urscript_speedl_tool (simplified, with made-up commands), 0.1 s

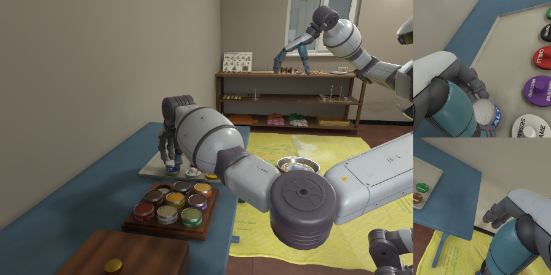R 397 148 1272, 0 100 0, -91 0 41, 119, tips 21 -14 152, 30 130 154, 6 130 155. L -130 416 870, 0 100 0, 55 0 -84, 44, tips 21 -25 153, 34 -89 155, 8 -90 154. Base. Camera 1265, -1 35 94, 100 2 0

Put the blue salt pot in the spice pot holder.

right: speedl(in_tool([0.000, 0.000, 0.000, 0.00, 0.00, 0.00]), a=5)
right: rq_move(0)
right: set_thumb([0.000, 0.000, 0.000])
right: set_index([0.000, 0.000, 0.000])
right: set_middle([0.000, 0.000, 0.000])
left: speedl(in_tool([-0.052, 0.065, -0.121, 0.00, 0.00, 0.00]), a=5)
left: rq_move(192)
left: set_thumb([0.000, 0.000, 0.000])
left: set_index([0.000, 0.000, 0.000])
left: set_middle([0.000, 0.000, 0.000])
set_base([0.000, 0.000, 0.00])
